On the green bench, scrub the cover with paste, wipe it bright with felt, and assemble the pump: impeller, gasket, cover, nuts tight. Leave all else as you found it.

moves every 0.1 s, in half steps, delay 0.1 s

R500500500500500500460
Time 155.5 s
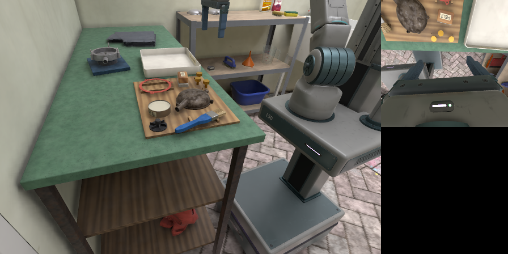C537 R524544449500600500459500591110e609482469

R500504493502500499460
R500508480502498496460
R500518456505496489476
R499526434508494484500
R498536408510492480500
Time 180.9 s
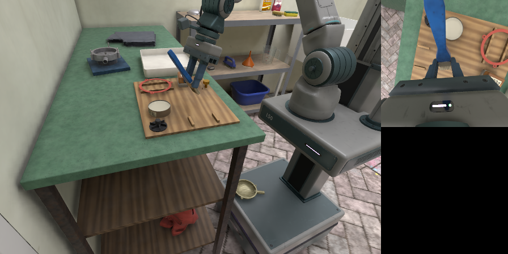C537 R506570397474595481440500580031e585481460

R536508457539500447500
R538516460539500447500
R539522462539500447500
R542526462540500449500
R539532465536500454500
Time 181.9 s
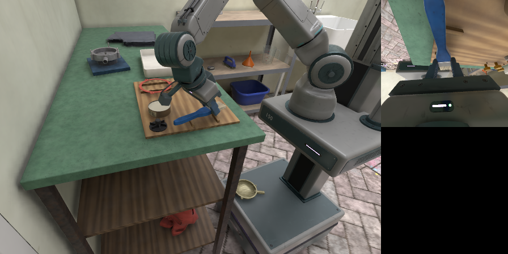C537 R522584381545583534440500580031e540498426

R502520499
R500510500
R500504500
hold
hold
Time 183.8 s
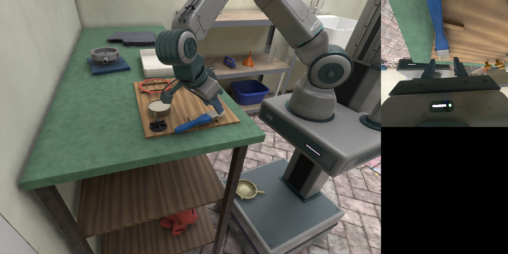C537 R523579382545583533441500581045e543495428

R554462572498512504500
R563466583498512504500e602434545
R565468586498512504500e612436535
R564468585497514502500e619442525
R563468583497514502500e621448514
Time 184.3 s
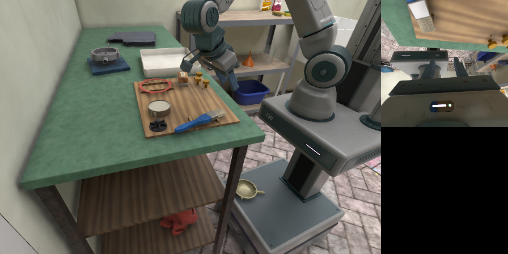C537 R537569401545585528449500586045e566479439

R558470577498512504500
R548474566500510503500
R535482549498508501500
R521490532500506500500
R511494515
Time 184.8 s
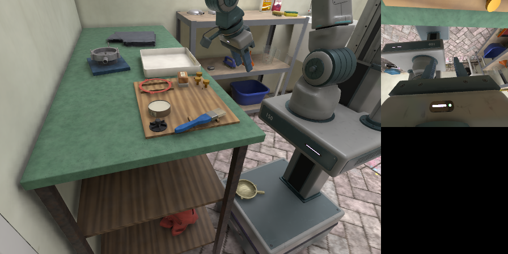C537 R551563419545587521458500591045e593469439

hold
R500500500500500500500
hold
hold
B495500498
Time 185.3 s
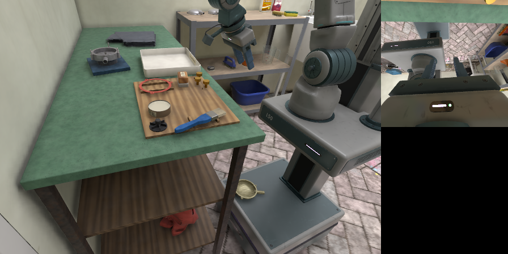C537 R552562421546587520459500591045e595468438

B486500493
B474500487
B463501482
B454501478
B447501474
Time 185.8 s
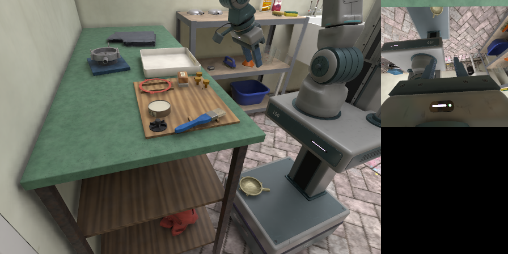C537 R563562428547586519462500593045e604468442

R501498502 B440502472
B435502469
B431502468
B429502469
B428502467
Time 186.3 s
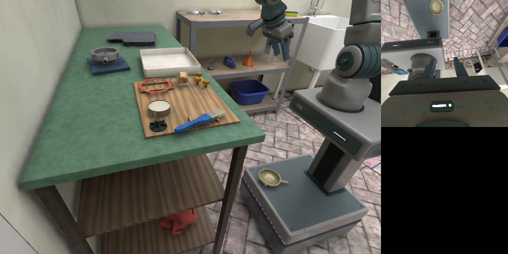C537 R595562447548587514472500596045e636468456

B430502468
B434502469
B439502471
B445502475
B452501479
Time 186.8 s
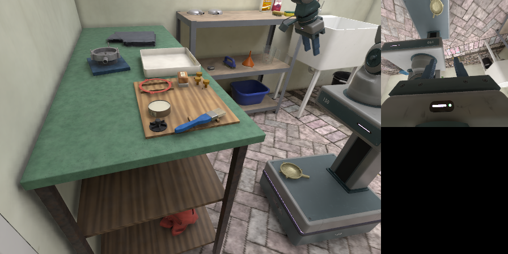C537 R630562463549587508483500599045e674468467

B461501484
R499502498 B471501488
B482500492
hold
hold
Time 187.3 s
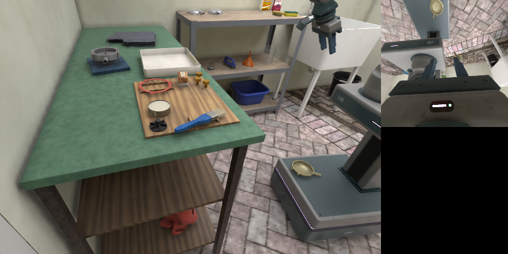C537 R648562468550587506488500599045e694468472

hold
hold
hold
hold
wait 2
R497498500501502502500
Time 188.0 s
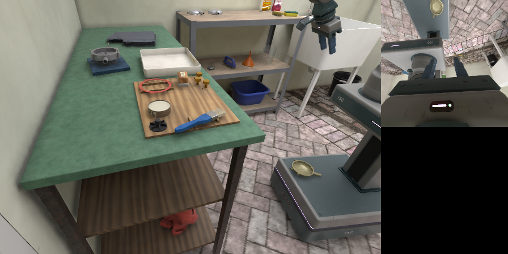C537 R647562468550587506488500599045e694468472

R493496500504502505500
R490494503506504508500
R487494502505504511500e510488466
R484494502508504514500e510486456
R478492501511506515500e507486448
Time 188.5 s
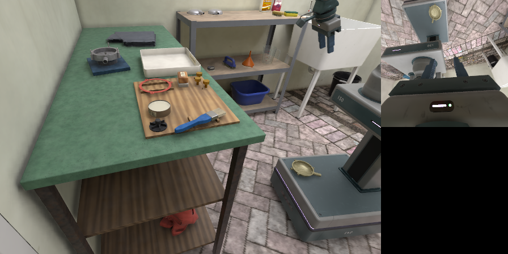C537 R645561468544589508491496600045e695466468

R475492503512506516500e503486443
R469492505515506517500e500488438
R467494506516506518500e495488432
R461498508517506517500e488492425
R459502512517506517500e479496419
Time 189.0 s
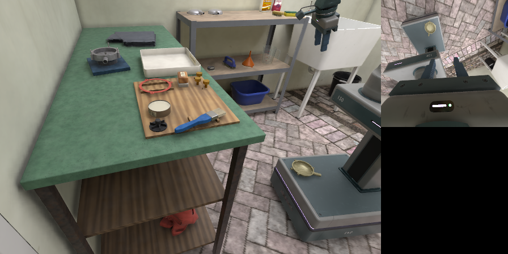C537 R638559469532593517498483599045e696463452

R456506514520506518500e470500418
R454514518521506515500e457504417
R451522521521504512500e444512422
R451534528521504509500e430520427
R452544532520502508500e422526433
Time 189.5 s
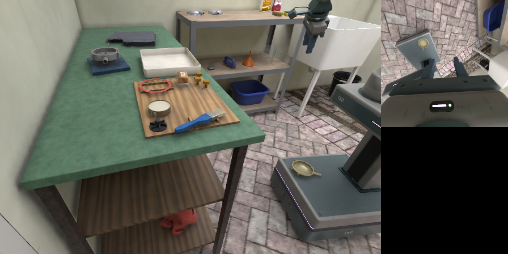C537 R626563474521592532506466594045e687464431

R454556538519502506500e409536442
R457570546517502503500e398544455
R465584550514502499500e392554470
R475598555512504499500e386562486
R487612561509504496500e384570503
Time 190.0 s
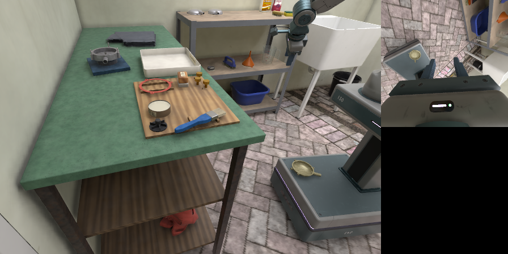C537 R616581485521587545509453588045e662474417

R500624564505504494500e383576523
R514636564501504494500
R531644559498506494500
R547650552495508494500
R559654544491510494500
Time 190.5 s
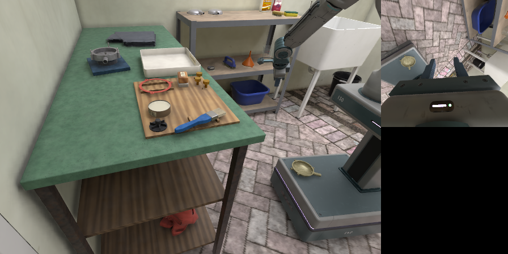C537 R619616501528584545511450586045e632495423

R569654531486510495500
R578654515484510495500
R581652496480512497500
R580648477479514498500
R577640459476514500500
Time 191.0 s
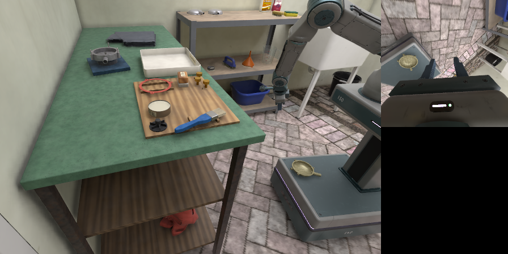C537 R638656505536588530518461590045e614522446

R571632444475514503500
R564620434476514505500
R554608424476516505500
R544594421478516504500
R535580423479516505500
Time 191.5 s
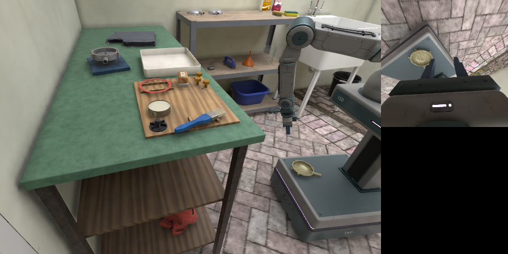C537 R654687488537593506531481593045e613546470

R529568425482516506500
R521556430485514506500
R515544439486512505500
R510534449489510505500
R506526461491510504500
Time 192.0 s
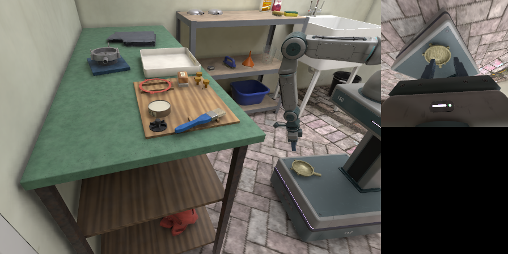C537 R660702471533594489543496590045e617561482

R506516471494508502500
R503508483497504502500
hold
hold
R500500500
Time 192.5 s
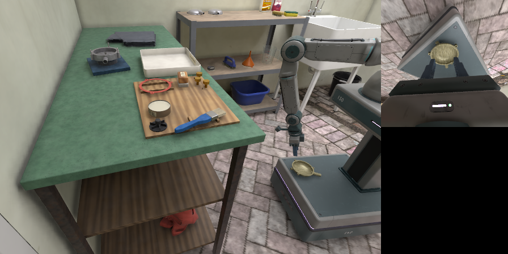C537 R661705465530594484547500588045e620566486

hold
R500500500500500500527
R503504498501498502500
R509510496502496506500
R520520490504494512500
R528530485507490517500
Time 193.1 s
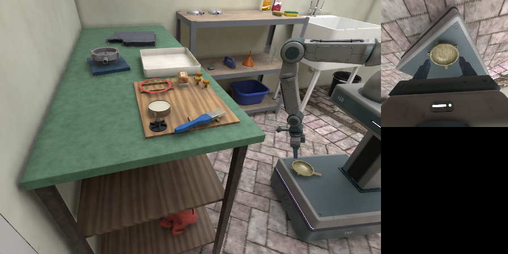C537 R662707465528595486546500589072e620567486

R536540479511488522500
R541544475510486525500
R541544478509486526500
R538542477510486525500
R530540483510490520500
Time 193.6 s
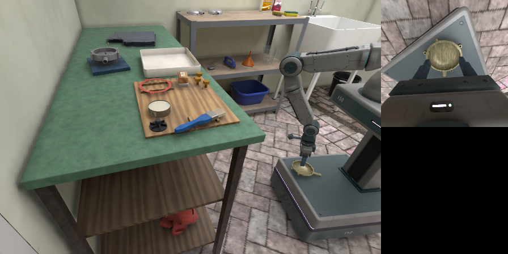C537 R671717459509599495536501593072e623583486

R521538488505492514500
R509532496503496508500
R503526498
R500520500
R502512499
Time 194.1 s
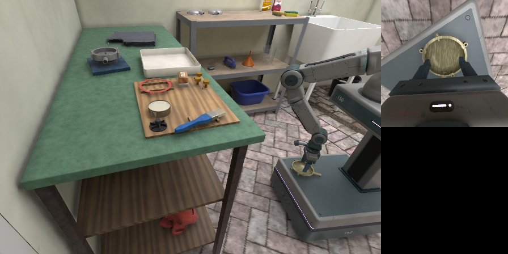C537 R675726457500600500531500595072e627597483

R500506500
hold
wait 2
R500502500
R498506501
R500508503
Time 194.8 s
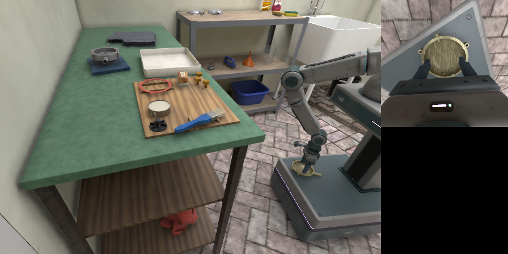C537 R675727457500600500531500595072e628598482

R500510503
R500510500
R500510500
R500510500
R500510500
